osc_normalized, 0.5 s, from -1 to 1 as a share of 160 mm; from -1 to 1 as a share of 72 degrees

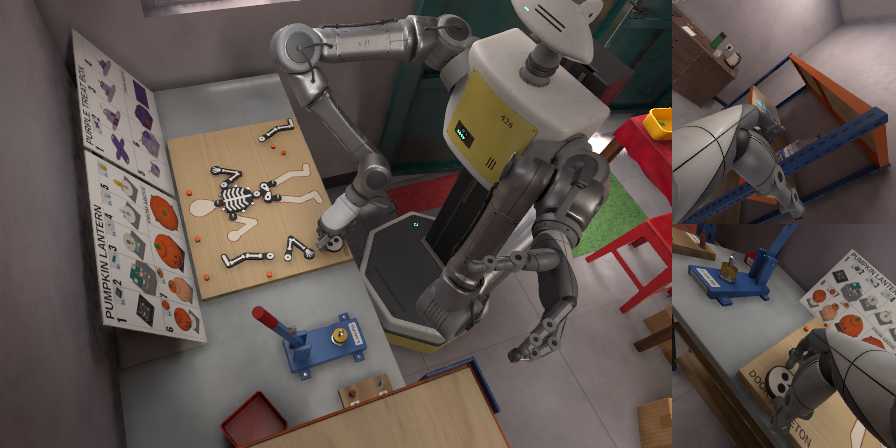R 494 -35 28, 3 0 -100, 99 13 3, 30, tips 15 19 122, 16 83 124, 7 47 80, -11 44 71. L 555 379 574, 99 -14 -3, -14 -99 8, 104, tips 9 10 133, 25 -112 135, 7 -113 135, -11 -113 131. Base. Camera 899 434 1108, -34 -40 -85, -85 51 11

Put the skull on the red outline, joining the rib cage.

[0.000, 0.000, 0.000, 0.000, 0.000, 0.000, 0.76, 0.002, 0.033, -0.006, 0.006, -0.031, -0.004, 0.000, 0.000, -0.021, 0.000, 0.000, -0.019, 0.000, 0.000, 0.000, 0.000, 0.000, 0.000, -1.00, 0.000, 0.000, 0.000, 0.000, 0.000, 0.000, 0.000, 0.000, 0.000, 0.000, 0.000, 0.000, 0.000, 0.000, 0.000]
